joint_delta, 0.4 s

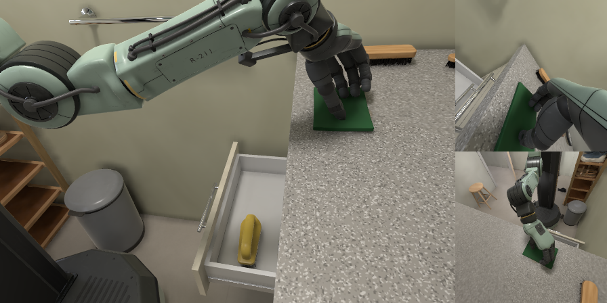R joints -17 37 72 24 -69 -67, 773 295 933, 43 -5 -90, 24 97 6, 57, tips 19 19 148, 27 97 150, 5 94 150, -16 95 145. Torso joints 652. Camera 688 -217 1231, -22 73 -64, 97 22 -9

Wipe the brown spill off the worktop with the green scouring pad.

R532409656514427501504t502497501i501500499m500501500r500500500
